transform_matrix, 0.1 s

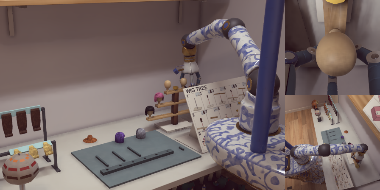R 636 -193 195, -2 -12 -99, 83 -56 5, 41, tips 0 -27 146, 25 14 146, -25 14 146. Base. Camera -735 1090 747, 78 -55 -30, -58 -82 1
matrix: 0.557 0.830 -0.023 0.636 0.823 -0.555 -0.118 -0.193 -0.111 0.047 -0.993 0.195; gripper: 0.041; thumb: 0.000 -0.027 0.146; index: 0.025 0.014 0.146; middle: -0.025 0.014 0.146
base: 0.000 0.000 0.000

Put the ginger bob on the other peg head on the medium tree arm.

matrix: 0.557 0.830 -0.022 0.636 0.823 -0.555 -0.118 -0.193 -0.110 0.048 -0.993 0.189; gripper: 0.026; thumb: 0.000 -0.023 0.145; index: 0.020 0.011 0.145; middle: -0.020 0.011 0.145
